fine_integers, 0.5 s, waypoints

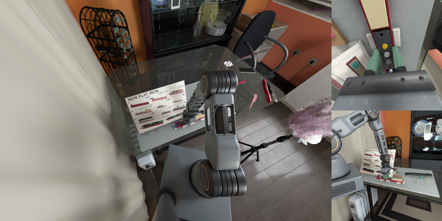R 434 97 40, 0 0 -100, -83 -57 0, 28. Base. Head 12 58. Camera 7 181 828, 52 11 -85, 21 -98 0
43353,9683,3991,27755,-14633,-32,2808,0,0,0,2081,10127

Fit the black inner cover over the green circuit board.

43353,9690,3785,27747,-14629,-40,4308,-22,0,-2,2079,10126
